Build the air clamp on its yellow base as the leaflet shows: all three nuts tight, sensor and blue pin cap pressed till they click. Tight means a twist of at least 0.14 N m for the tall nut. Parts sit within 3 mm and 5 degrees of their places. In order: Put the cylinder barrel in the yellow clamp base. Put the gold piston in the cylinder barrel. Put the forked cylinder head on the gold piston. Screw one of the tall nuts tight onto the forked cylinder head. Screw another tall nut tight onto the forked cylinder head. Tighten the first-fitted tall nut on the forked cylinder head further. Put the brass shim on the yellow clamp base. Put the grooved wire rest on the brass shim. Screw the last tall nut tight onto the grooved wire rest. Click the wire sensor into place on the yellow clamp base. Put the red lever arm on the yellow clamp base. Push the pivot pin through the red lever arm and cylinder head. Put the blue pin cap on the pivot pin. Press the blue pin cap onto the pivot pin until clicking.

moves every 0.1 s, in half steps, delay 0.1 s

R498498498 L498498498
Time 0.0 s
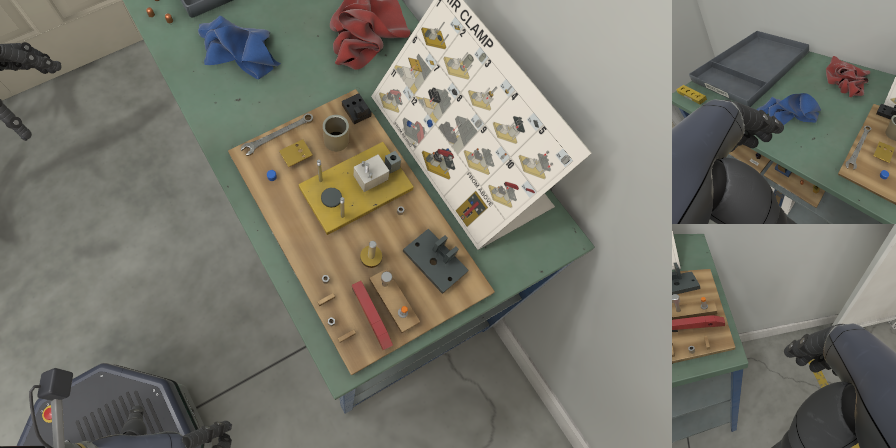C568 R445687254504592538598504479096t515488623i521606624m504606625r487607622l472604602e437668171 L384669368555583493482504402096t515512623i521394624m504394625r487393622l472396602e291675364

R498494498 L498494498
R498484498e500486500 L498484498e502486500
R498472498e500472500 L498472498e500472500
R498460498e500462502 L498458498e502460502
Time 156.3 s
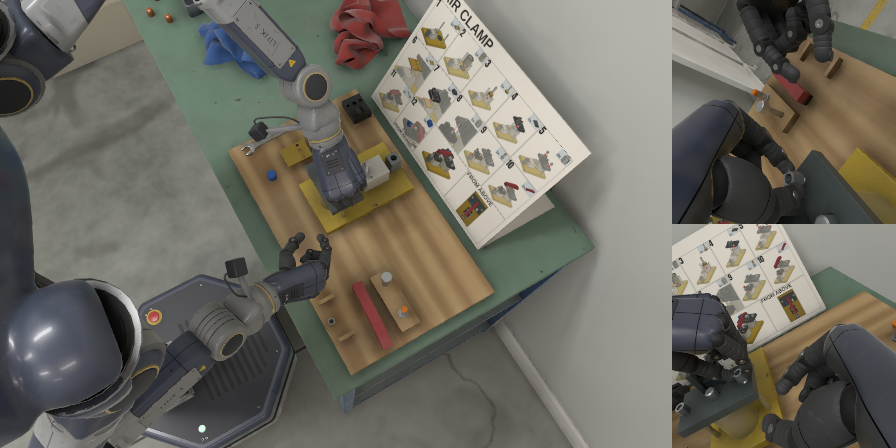C568 R483727331509547588599500490010t515529624i515564625m506543574r490540566l479539559e398700232 L497731354520598506476499597001t516464624i516442625m506455563r490458556l478458551e442621401

L498498498500470500500t500502500i500499500e492504513
L499498496500432500500t500503500i500497500
L501498496500410498500t500503500i499496500
L501498496500404498500e506512497
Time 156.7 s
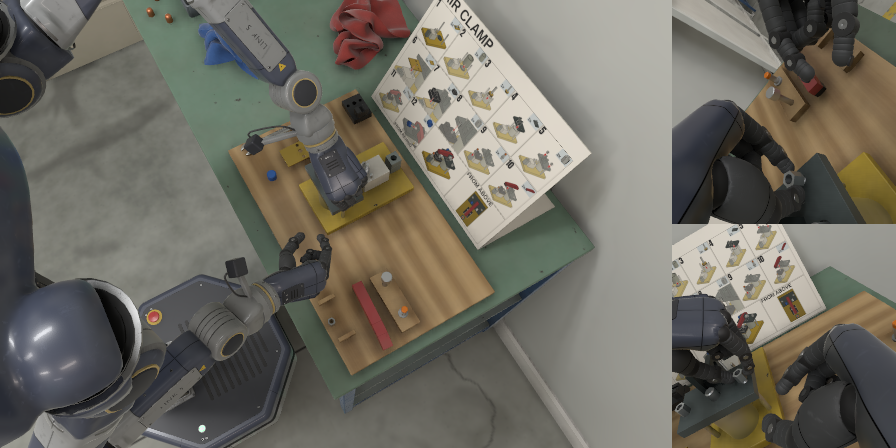C568 R483727331509547588600500490010t515529624i515564625m506543574r490540566l479539559e398700232 L497731353518598510452500588005t515467624i516440625m506455563r490459557l478459551e441620403

L499500496500404500500i500499500e508546513
L496502497502406502500t501500500e515568512
L498502500502406502500m500500501e525572493
L500500500502404500500m500499503r500501504l500500501
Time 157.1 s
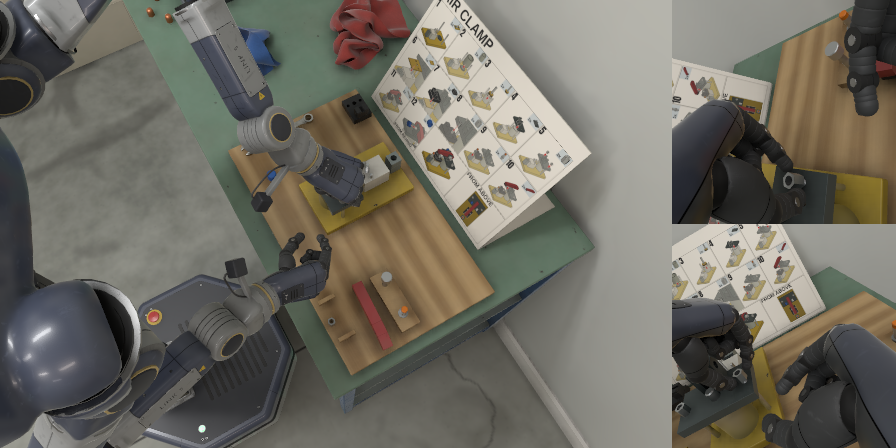C568 R483727331509547588599500490010t515529624i515564625m506543574r490540566l479539559e399700232 L498731353507598520406500533009t515470624i516437625m506455563r490459557l478459551e443628404

L502500500502402500500t499500500i500499500m500501507l501502506e541546445
L502500498502402500500m500503506r500499505
L502498498502402500500m500501506r500500505l501501503e535540436
L500500500502402500500m500500505r500500504l500500502
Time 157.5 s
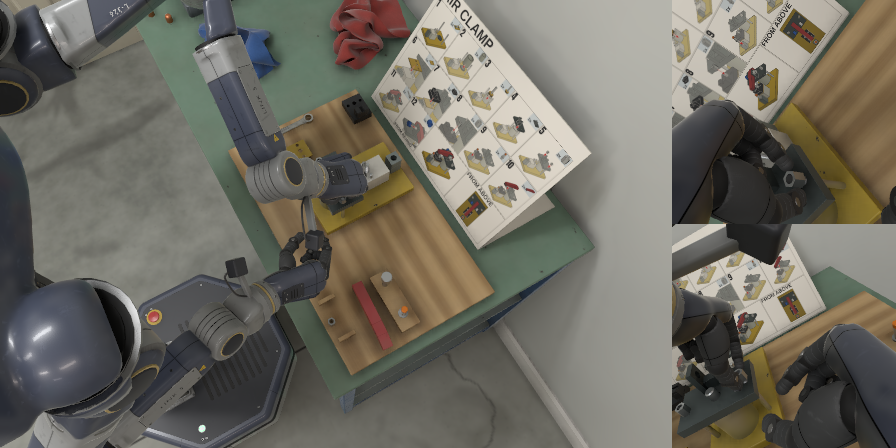C568 R483727331509547588599500490010t515529624i515564625m506543574r490540566l479539559e398700233 L498731354491598519408499460009t515470624i516437625m506456569r490460561l478461556e450640395

L498500500502424500500r500501503l500500502e521530450
L496500499500464500500r500500502
hold
Ll501500501
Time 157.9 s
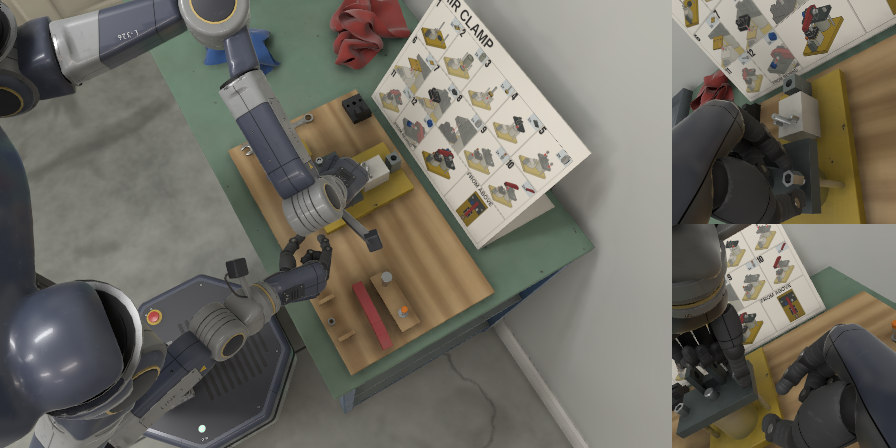C568 R483727331509547588599500490010t515529624i515564625m506543574r490540566l479539559e398700232 L498731353483598512441500419009t515470624i516436625m507456574r490460565l478461558e455645385

hold
hold
hold
L500500500m500500501
hold
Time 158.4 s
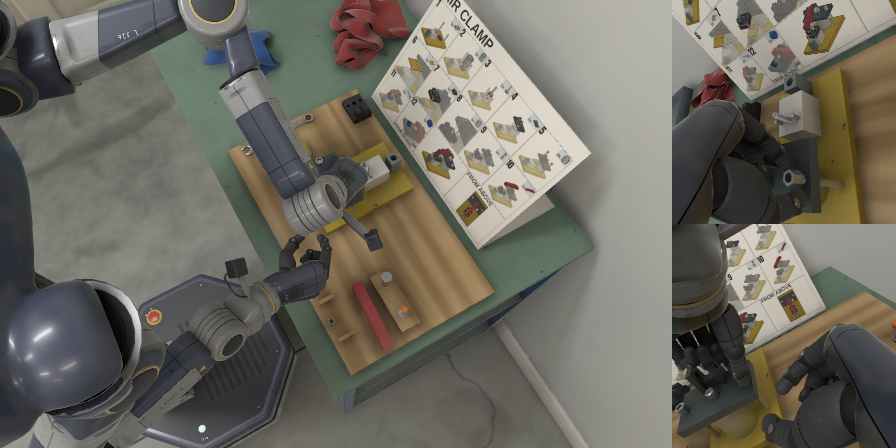C568 R483727331509547588599500490010t515529624i515564625m506543574r490540566l479539559e398700232 L498731353483598512441500419009t515470624i516436625m507456574r490460566l479461559e455645385

L498500502
hold
hold
L498498500500502500500t500495500i500504500
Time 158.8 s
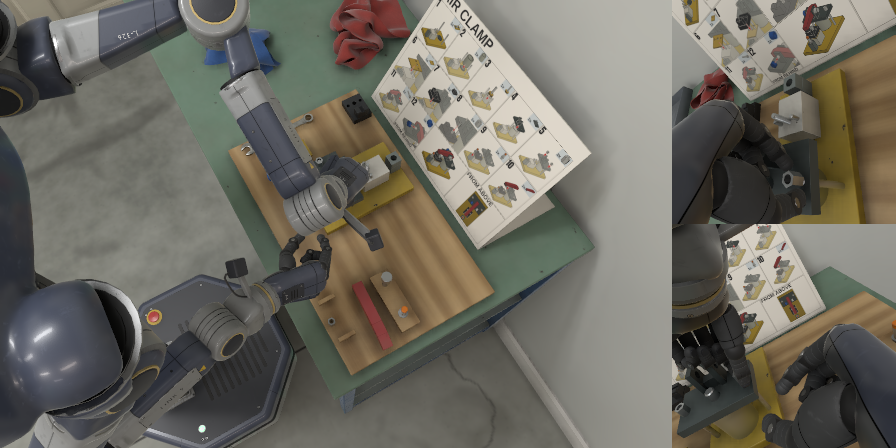C568 R483727331509547588599500490010t515529624i515564625m506543574r490540566l479539559e399700232 L498732354483598512441500419009t515470624i516436625m507456574r490460566l479461559e455646385

L498498500500504500500i500505500
Lt500495500i500505500
L496500499500508500500t500495500i500505500
L496500499500540500500t500497499i500503499
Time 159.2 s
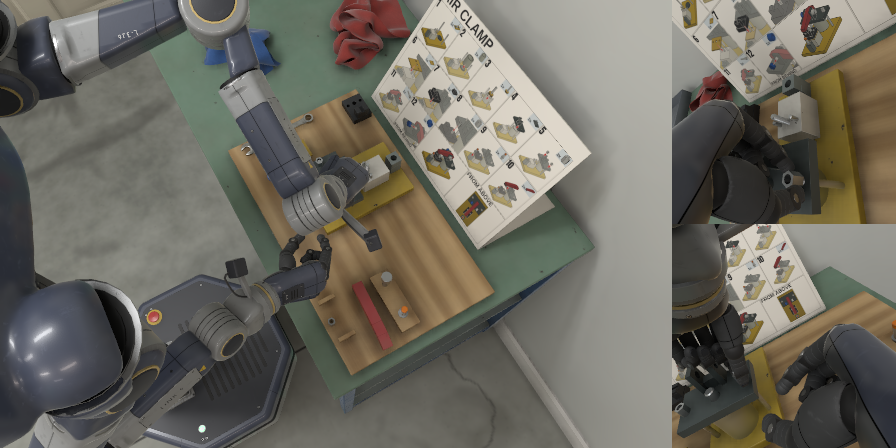C568 R483727331509547588599500490010t515529624i515564625m506543574r490540566l479539559e399700232 L498731353483598512440499420003t515466625i516440626m507456575r490460566l479461559e454645385

L496500499500576500500t501491497i502509497m500500498r500500498l500500499e482466542
L494500499500592498500t502486494i503514494m500500497r500500497l500500497
L494498499500596498500t502484494i503515494e465460564
L494498499498598500500t501484494i502515494m500500497r500500497e459464565
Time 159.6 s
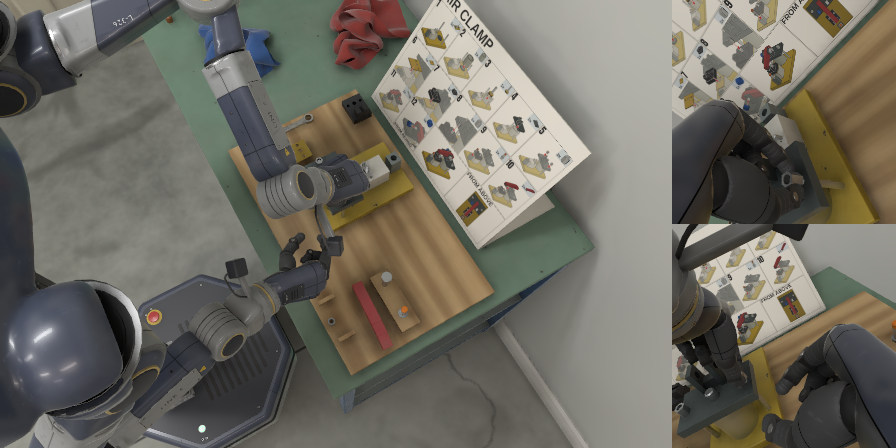C568 R483727331509547588600500490010t515529624i515564625m506543574r490540566l479539559e399700232 L498732353491598520409500458001t515465624i516442625m507456573r490460565l479461558e451640393

L494498499498598502500m500500497r500500497l501499498e450476572
L494498501498598500500m500500497l501499498
L494498501498596500500t501485495m500500497r500500497l501499498
L496498501498590500500m500500497l500500498e486438496
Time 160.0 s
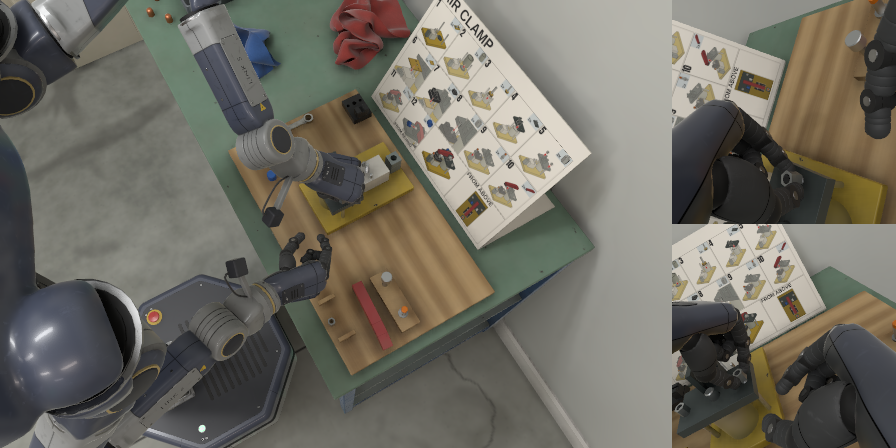C568 R483727331509547588600500490010t515529624i515564625m506543574r490540566l479539559e399701232 L497732353506598521405499531000t515464624i516442625m507456569r491460561l479460555e441634408

L498498502498584498500m500500497r500500497l500500498
L500496500498574498500
L502496500498560500500m500500497r499499498l500499498e512472467
L500496500500550500500
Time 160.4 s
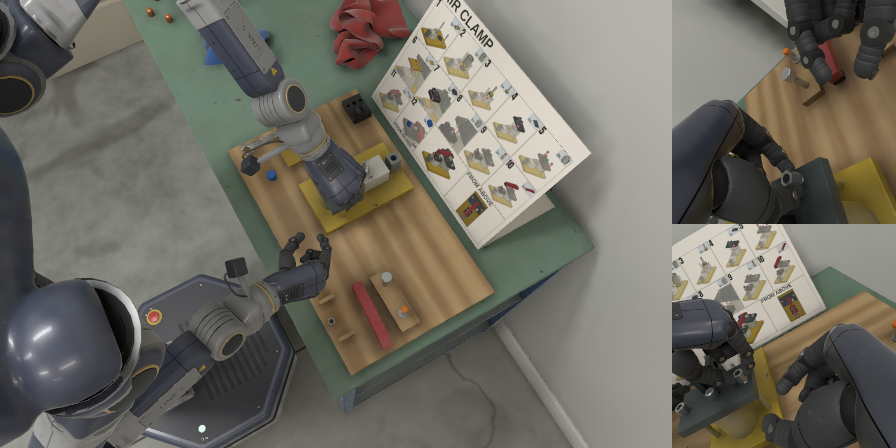C568 R483727331509547588599500490010t515529624i515564625m506543574r490540566l479539559e398700232 L497732353518598512443500582000t515464624i516442625m507456566r491460558l479460553e441620403

L498498502500548502500e504512503
L500498502500536500500m500499498r500499499l500499499
hold
L500498500500502500500
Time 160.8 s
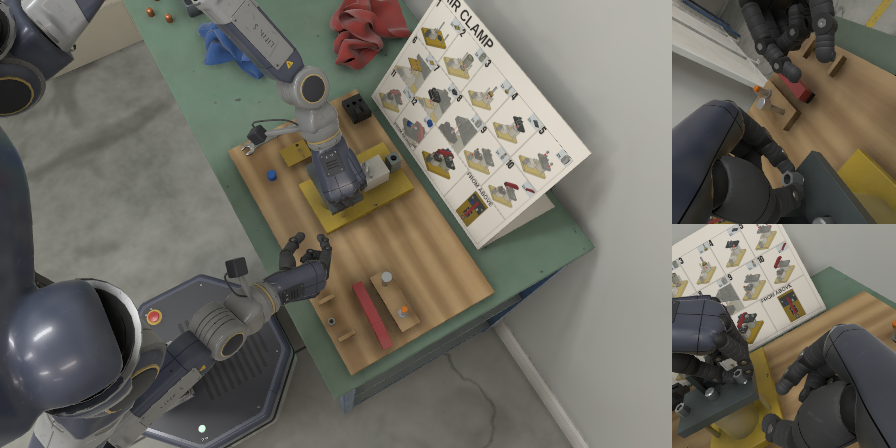C568 R483727331509547588599500490010t515529624i515564625m506543574r490540566l479539559e398700232 L497732354521598506475500597001t516465624i516442625m507456564r490459557l479459551e442621402

Lt500484495r500498499
Lt500485495i502514495r500499499
L498498500t500493498i501507498
L498498500500496500500t500501500i500499500r500501501
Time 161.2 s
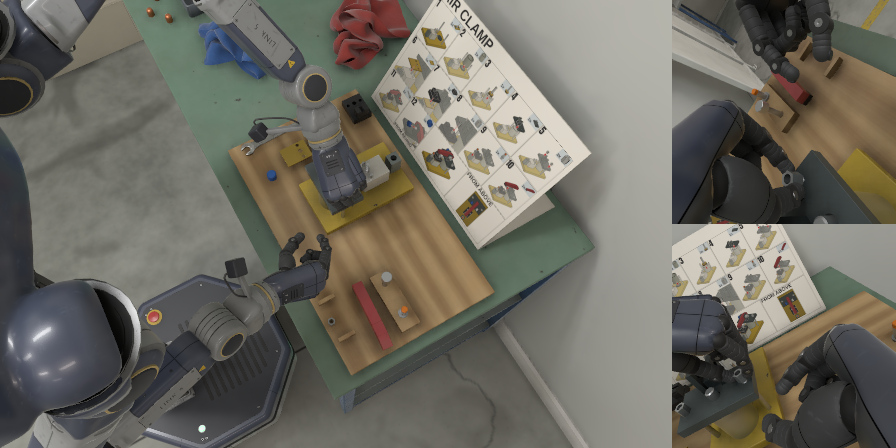C568 R483727331509547588599500490010t515529624i515564625m506543574r490540566l479539559e398700232 L497732354520598506476500597001t516465624i516442625m507455563r490457556l478458551e442621402

L498498500500470500500t500502500i500499500e492500511
L501498496500432500500t500503500i500498500
L501498496500410500500t500503500i500498500
L501498496500404498500e506512497
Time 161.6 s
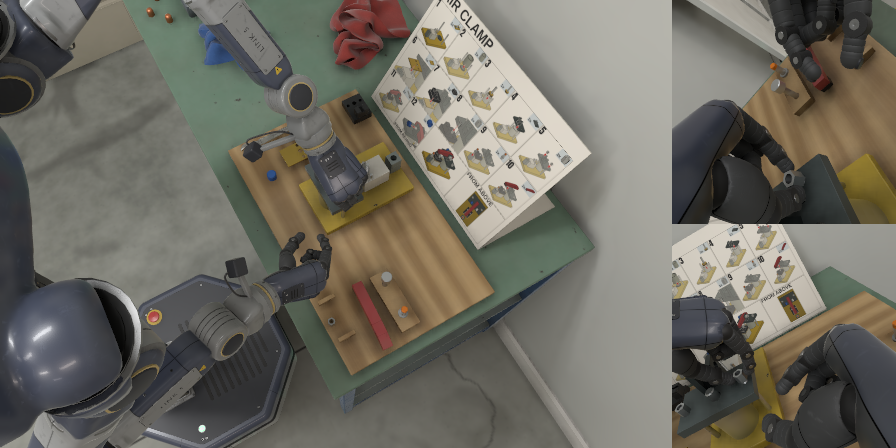C568 R483727332509547588600500490010t515529624i515564625m506543574r490540566l479539559e399700232 L498732353517598512444500583006t516468624i516440625m507455563r490458557l478458551e441620403

L499500496500404498500e506550517
L496502497500406500500e512570516
L498500500500406502500e523574495
L498500498502404502500i499499500m500501505r500501504l500502504
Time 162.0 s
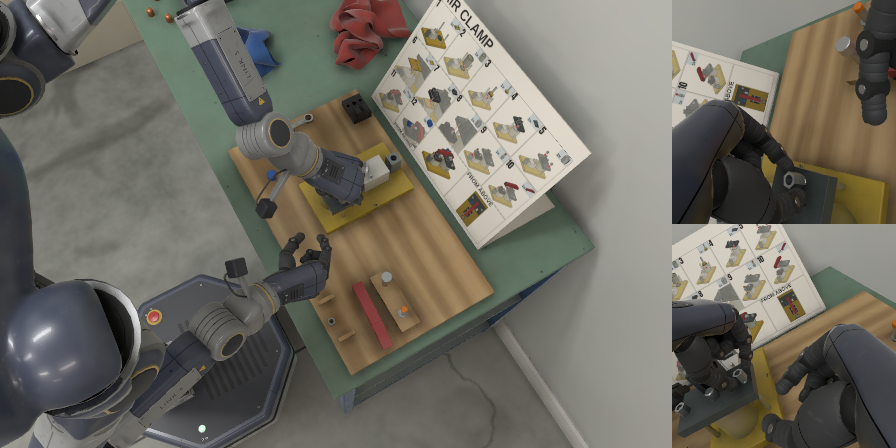C568 R483727331509547588599500490010t515529624i515564625m506543574r490540566l479539559e399700232 L498731353505598520403500524008t515469625i516438625m507455563r490458557l478458551e443629404

L500500498502402500500m500501504l500501503e541544445
L500500498502402500500t500501500m499501508l501502506
L500500498502404500500i500499500m499500505r500501505e535538436
L500500500502404500500l500500503
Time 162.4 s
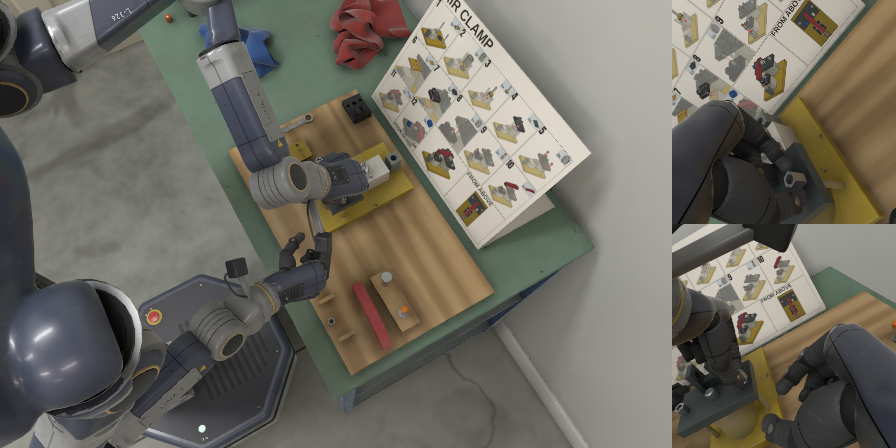C568 R483727331509547588599500490010t515529624i515564625m506543574r490540566l479539559e399700232 L498731354490598518413500452008t516470624i515437626m506456569r490459561l479460556e450640395

L500500500502424500500m500500502r500500504l500500502
L498502500500464502500m500500502r500500502l500500502
Lm500500502
Lm500500502
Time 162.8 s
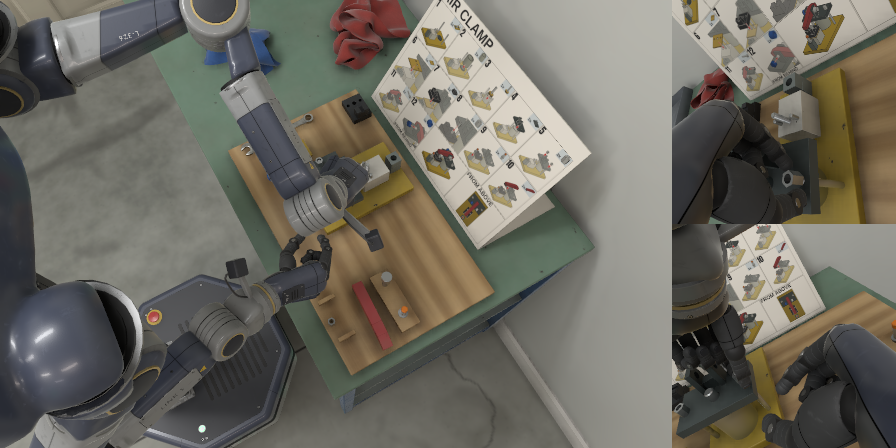C568 R483727331509547588599500490010t515529624i515564625m506543574r490540566l479539559e399701232 L498732354482598512442499419009t515470624i515436626m506456572r490460565l479461559e454647386

Lm500500502
Lt499495500i500505500
L498498498500504498500e503492494
Lt500495500i501506500
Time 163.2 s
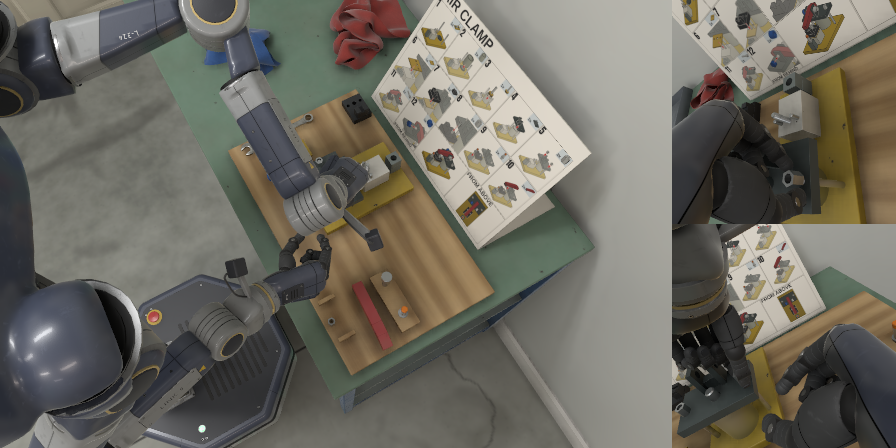C568 R483727331509547588600500490010t515529624i515564625m506543574r490540566l479539559e399701232 L498732354482598512441499419006t515468625i515438626m506456574r490460566l479461559e454647386

Lt500495500i501506500
L496500501500522500500t501498499i501504499
L496500499500560500500t501492497i501509496m500500499r500499499l500500499
L494500499500586500500t501486495i502514494m500500497r500500497l500500497e477468553
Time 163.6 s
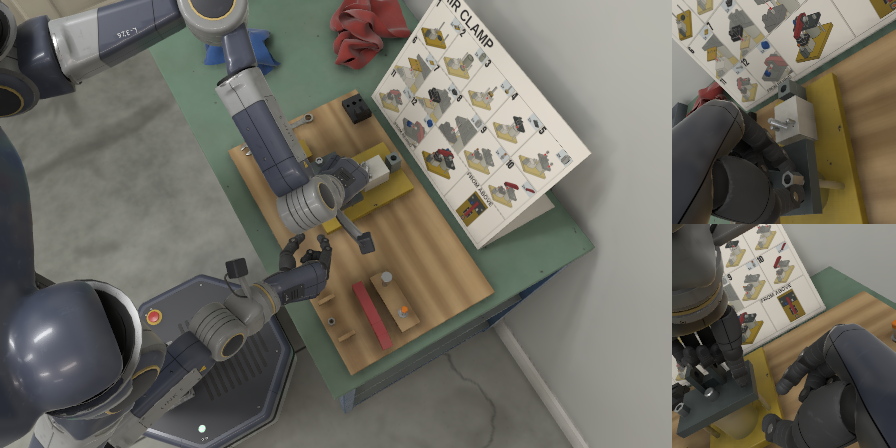C568 R483727331509547588599500490010t515529624i515564625m506543574r490540566l479539559e399700232 L498732353485598515430500429002t515466625i516441626m506456574r490460566l479461559e454645386

L494498499500596500500t501484494i503516494l501500497e470458559
L494498499498598500500i503515495m500500497r500500497e464458560
L494498499498598500500m500500497r500500497l501499498
L494500501498598500500m500500497l500500498e448482572
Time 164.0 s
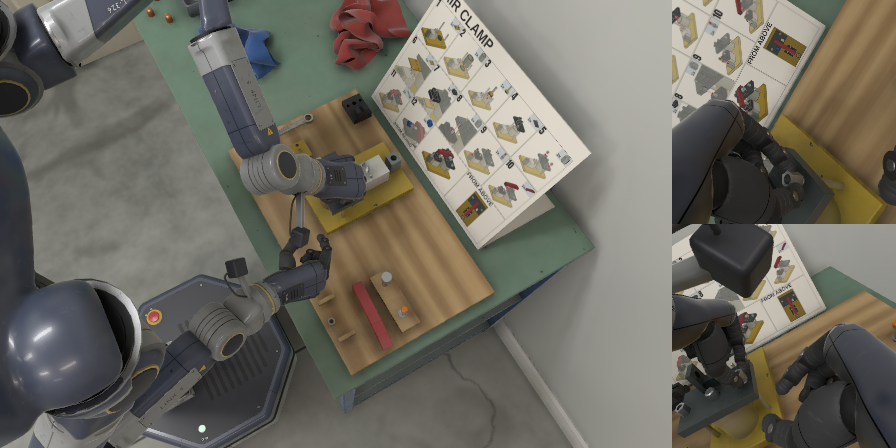C568 R483727331509547588600500490010t515529624i515564625m506543574r490540566l479539559e399700232 L498732353498598521400500494000t516464624i517442626m506456571r491460562l479461556e448637399

L494500501498598500500m500500497r500500497l500500498
L494498501500594500500t501486495m500500497r499500497l500500498
L496500501500586500500e497428477
L500498500498578500500m500500497r500499498l500499498
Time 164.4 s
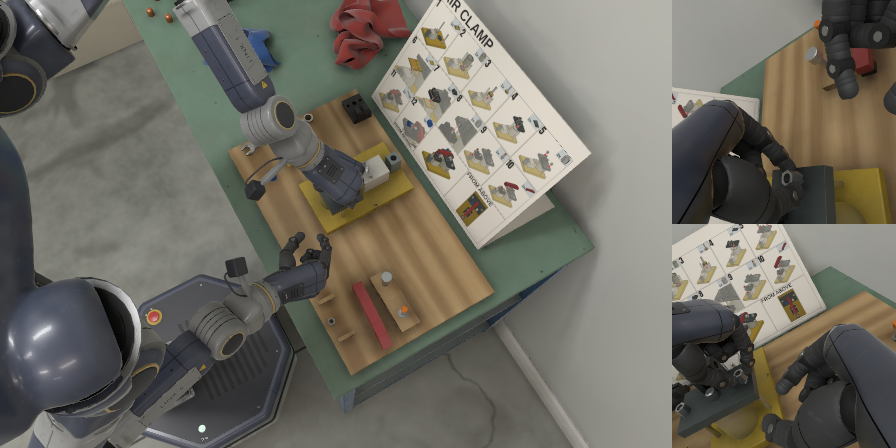C568 R483727332509547588600500490010t515529624i515564625m506543574r490540566l479539559e399700232 L497732353513598518422499563000t515464624i517441626m506456567r490460559l479460553e439630409

L500496500498566500500e516456456
L500496500498554500500m500500497l500499498e508494485
L498498502500550502500m500499498r499499499
L498498502500544502500e504510501
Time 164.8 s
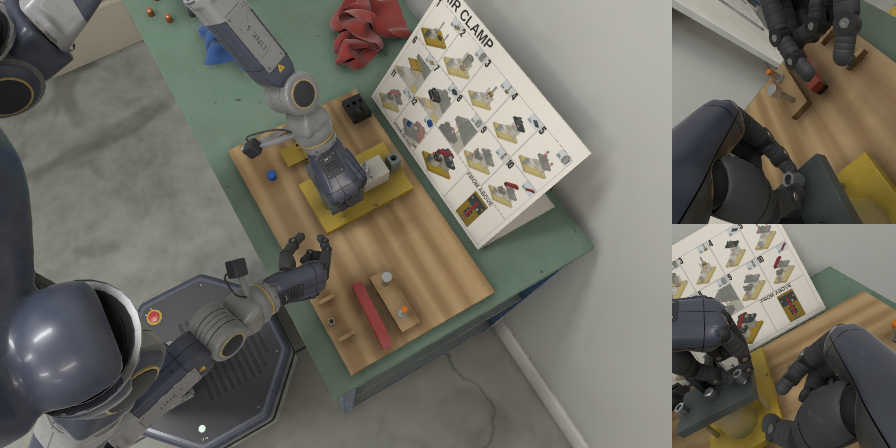C568 R483727331509547588599500490010t515529624i515564625m506543574r490540566l479539559e398700232 L497732353520598509461500592001t516465624i517443626m506456564r491459557l478459552e441620402

L498498502500524500500
Li501514494r500498499l500499500
L498498500500500500500
hold
Lt501489497i502510497
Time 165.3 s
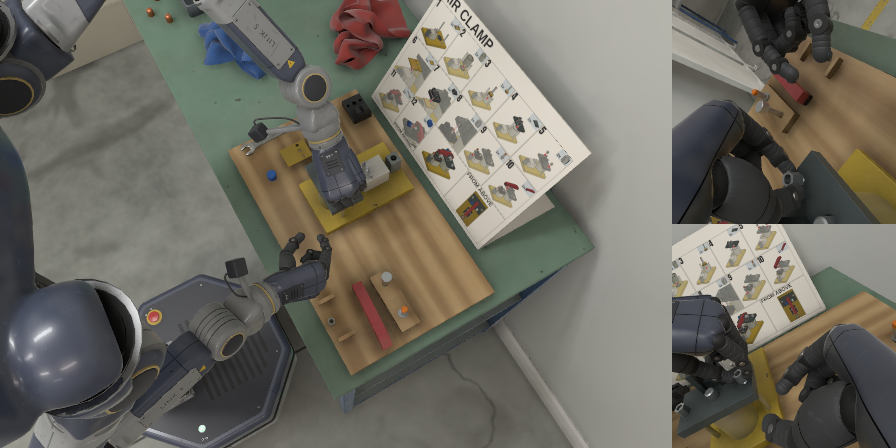C568 R483727331509547588599500490010t515529624i515564625m506543574r490540566l479539559e398700232 L497732353520598505476500597001t516465624i516442625m506455563r490457556l478458551e442622402

L500498500500498500500t501497499i501503499r500501500
L498498500500488500500t500501500i500499500
L498498498500452500500t500502500i500498500
L501498496500418498500t500503500i500497500
L501498496500404498500t500503500i500497500
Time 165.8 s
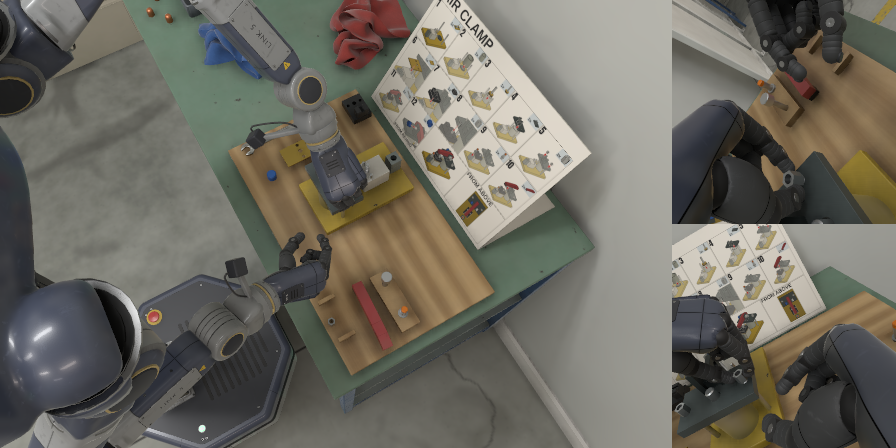C568 R483727331509547588600500490010t515529624i515564625m506543574r490540566l479539559e398700232 L497732353519598509460500592004t516467624i516441625m506455563r490458556l478458551e441621403

L499498496500402500500e507530507
L499500496500404500500e510558515
L498502500502406500500m500500501r500500501l500501500e517578508
L500502500502406500500i499499500m500499503r500501502l501502503
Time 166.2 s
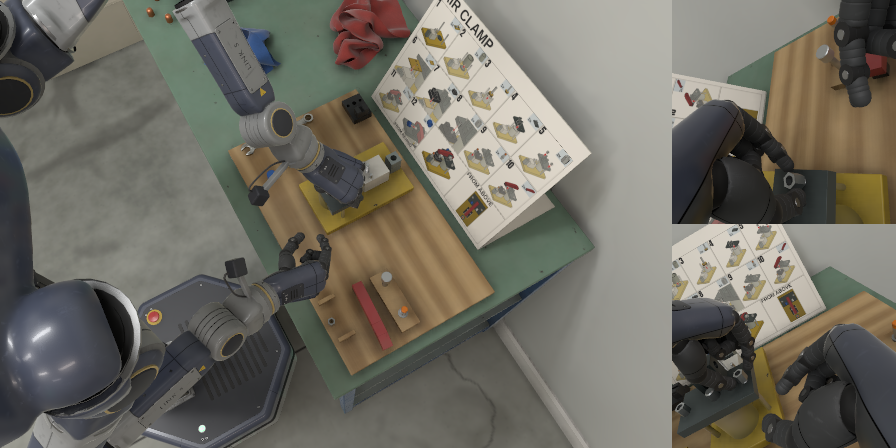C568 R483727331509547588600500490010t515529624i515564625m506543574r490540566l479539559e399700232 L498731353509598519409500541009t515470624i516438625m506455563r490458556l478458551e442627404

L500500498500404500500m500501506r500501506l501503504e538550455
L501498496500402500500m500503506r500501505l500501504e543540435
L503498496502402500500m500501506l500501502
L502500498502402500500m500499504r500500502l500500502e533540434
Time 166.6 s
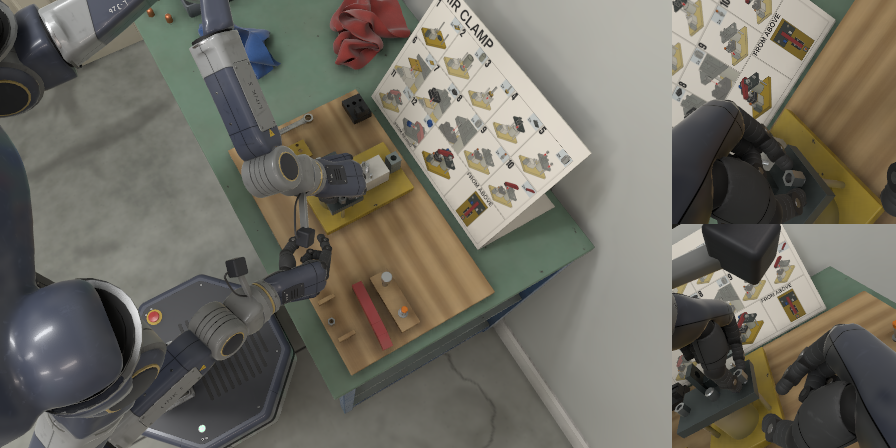C568 R483727332509547588599500490010t515529624i515564625m506543574r490540566l479539559e399700232 L498732354493598519405500469009t515470624i515436626m506456568r490459561l478461555e449639397

L500502500500410500500m500499504r500500502
L498500500500444500500r500500502l501500502
Lr500500502
Lm500500501r500500502l500500502
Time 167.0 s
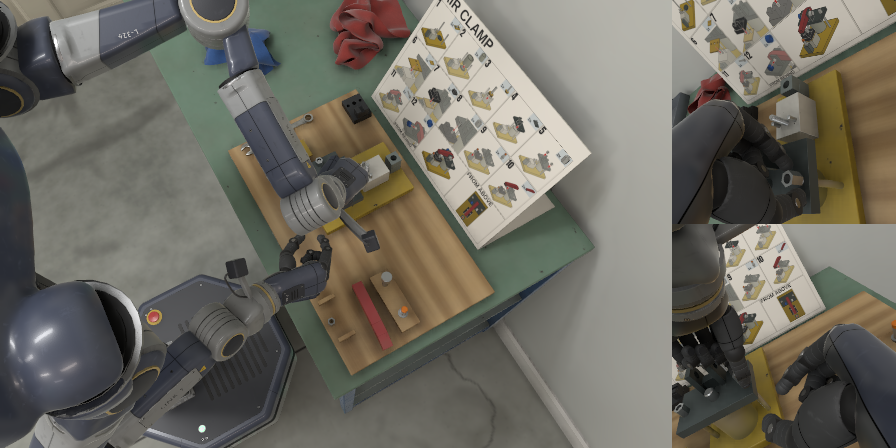C568 R483727331509547588599500490010t515529624i515564625m506543574r490540566l479539559e399700232 L498732353483598512441499420009t515470624i515436626m507456573r490459563l478461557e454646386

Ll500500502
Lt499497500i500505500r500501502
L500498500500502500500t500496500
L500498500500504500500i501506500
